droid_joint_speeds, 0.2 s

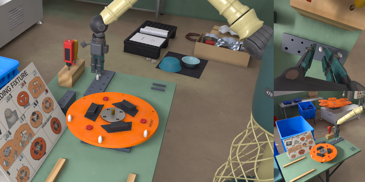R joints 146 45 -8 92 -41 -49 34, 682 -656 82, 1 1 -100, -64 -76 -1, 29. Torso joints 579. Base. Camera 1308 812 911, -44 -74 -51, -88 46 9

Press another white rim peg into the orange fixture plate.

[-0.06, 0.03, -0.02, 0.00, -0.01, 0.07, -0.02, 0.74, 0.000, 0.000, 0.000, 0.00]
